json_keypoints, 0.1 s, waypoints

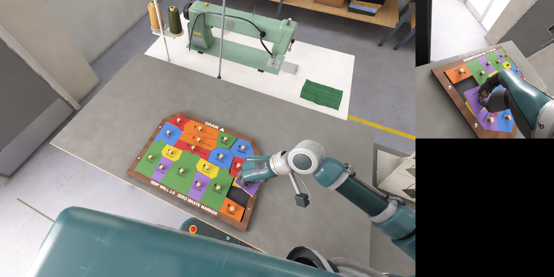R 303 -90 77, 1 0 -100, -19 98 -1, 3, tips 15 37 124, 25 56 126, 6 54 125, -10 42 56, -22 42 51. Base. Head 13 62. Camera 115 10 693, 46 11 -88, 22 -97 0
{"arm": {"points": [302.7, -89.7, 197.1, 305.6, -101.7, 77.2, 301.2, -78.7, 77.1], "thumb": [15.1, 36.9, 124.1], "index": [24.6, 56.5, 125.8], "middle": [6.2, 54.2, 124.8], "ring": [-10.0, 42.1, 56.1], "little": [-21.8, 41.6, 51.1]}, "base": [0.0, 0.0, 0.000], "head": [0.224, 1.082]}

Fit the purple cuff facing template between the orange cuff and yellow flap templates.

{"arm": {"points": [269.9, -69.9, 183.8, 273.1, -80.1, 63.9, 267.2, -61.0, 63.8], "thumb": [16.1, 47.9, 120.3], "index": [22.5, 48.6, 123.0], "middle": [6.0, 50.3, 123.0], "ring": [-9.6, 40.9, 57.2], "little": [-21.3, 41.2, 51.5]}, "base": [0.0, -0.7, 0.000], "head": [0.211, 1.081]}
